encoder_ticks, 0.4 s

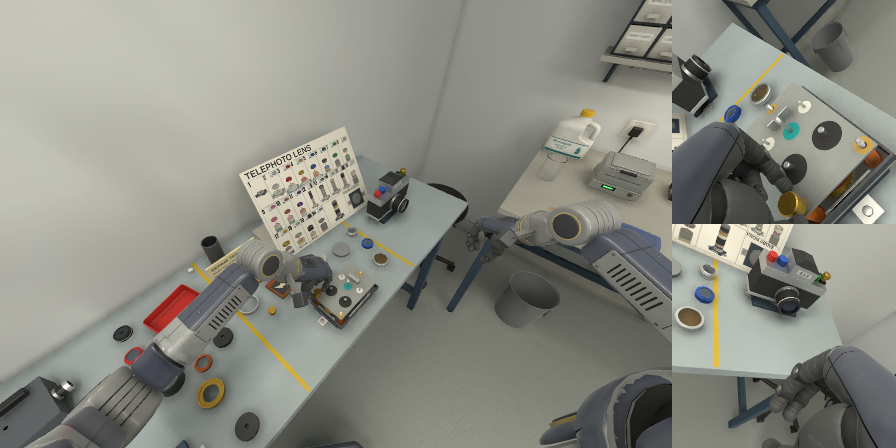R joints 86 73 -87 96 74 -58 -1, 484 -399 191, 0 0 -100, 99 17 0, 21, tips 14 29 124, 23 64 125, 7 65 125, -10 40 66, -21 39 60. L joints 26 39 -67 83 48 -64 -21, 493 -5 72, 0 0 -100, -49 87 0, 11, tips 16 -28 125, 15 -64 125, 7 -44 71, -10 -41 65, -22 -40 57. Torso joints 687. Base. Camera 114 -11 701, 70 -8 -71, -11 -99 0
3029,2876,1061,3145,2886,1392,2039,21,14,29,124,23,64,125,7,65,125,-10,40,66,-21,39,60,2342,2491,1286,2995,2596,1321,1811,11,16,-28,125,15,-64,125,7,-44,71,-10,-41,65,-22,-40,57,687,0,0,2048

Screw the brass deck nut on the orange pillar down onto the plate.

3029,2876,1061,3145,2886,1392,2039,21,15,29,124,23,65,126,7,65,125,-10,40,65,-21,40,59,2342,2491,1286,2995,2596,1321,1811,0,14,-39,122,17,-53,123,7,-45,70,-10,-41,65,-22,-40,57,687,0,0,2048
